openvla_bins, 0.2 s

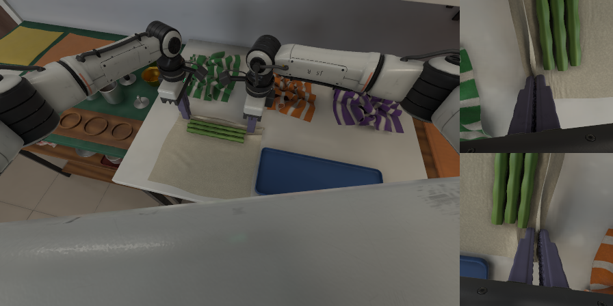R 71 -86 639, 0 46 89, 23 -86 45, 8. L -148 -132 664, 0 47 88, -23 86 -46, 2. Base. Head -6 62. Camera 1327, 0 -47 -88

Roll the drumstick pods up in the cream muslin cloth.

128 128 128 128 128 128 15 128 128 128 128 128 128 8 128 128 128 128 128
